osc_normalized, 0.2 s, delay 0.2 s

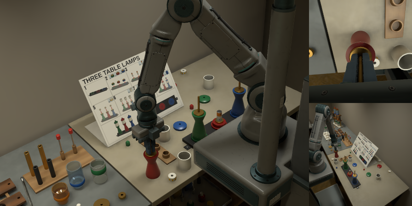R 332 278 902, 0 0 -100, -1 -100 0, 8. Base. Camera -610 907 1899, 67 -47 -57, -62 -78 -7

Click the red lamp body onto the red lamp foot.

[0.072, -0.088, 0.192, 0.000, 0.000, 0.000, 0.99, 0.000, 0.000, 0.000]
